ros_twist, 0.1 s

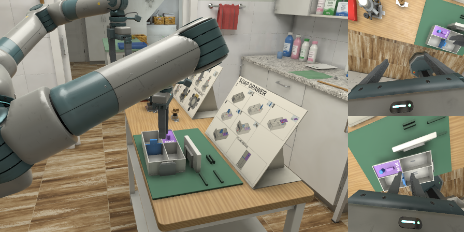R 581 -23 114, 0 0 -100, -74 -67 0, 31. L 571 278 303, 0 0 -100, 0 -100 0, 128. Camera 64 -763 565, 56 73 -39, 80 -60 1

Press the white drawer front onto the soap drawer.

right_twist: {linear: {x: 0.094, y: -0.114, z: 0.006}, angular: {x: 0.01, y: 0.01, z: -1.54}}
right_gripper: {position: 0.031}
left_twist: {linear: {x: 0.000, y: 0.000, z: 0.000}, angular: {x: 0.00, y: 0.00, z: 0.00}}
left_gripper: {position: 0.128}
